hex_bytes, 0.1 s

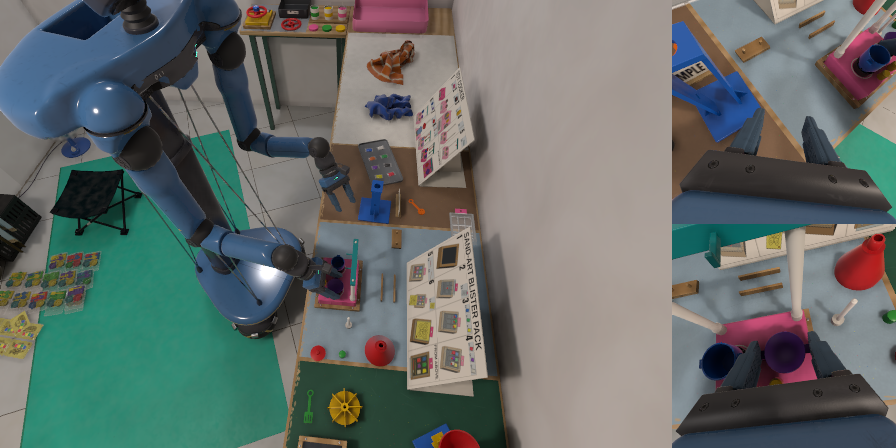R -30 1113 485, 64 76 -7, -10 0 -99, 65. L 4 1087 796, 39 77 -51, -79 0 -61, 54. Base. Camera 1191, -2 84 55, 100 3 0

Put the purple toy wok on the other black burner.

8008008008008008003448008008008008008006D6800800800
